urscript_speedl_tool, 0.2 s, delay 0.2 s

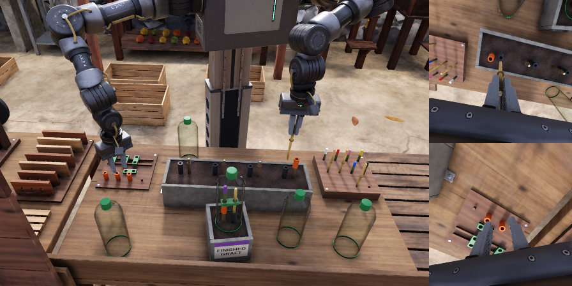R -322 790 834, 0 100 0, -74 0 -67, 30. L 255 608 813, 0 100 1, -100 0 5, 7. Base. Camera 1689, 1 63 77, 100 -2 0

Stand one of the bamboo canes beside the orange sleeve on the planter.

speedl(in_tool([-0.126, 0.032, 0.064, 0.00, 0.00, 0.00]), a=5) # right
rq_move(186) # right
speedl(in_tool([0.000, 0.000, 0.000, 0.00, 0.00, 0.00]), a=5) # left
rq_move(245) # left
set_base([0.000, 0.000, 0.00])
